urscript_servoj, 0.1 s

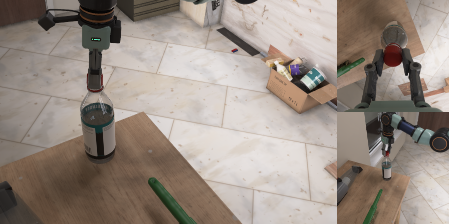R joints 10 39 67 0 -100 -163, 565 -97 249, 9 -2 -100, -44 -90 -3, 33. Torso joints 527. Camera 823 510 750, -45 -59 -67, -83 55 7
servoj([0.1706, 0.6731, 1.1702, -0.0006, -1.7518, -2.8535])
rq_move(166)
set_torso([0.527])

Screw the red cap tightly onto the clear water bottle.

servoj([0.1707, 0.7441, 1.0311, -0.0014, -1.7711, -2.8539])
rq_move(192)
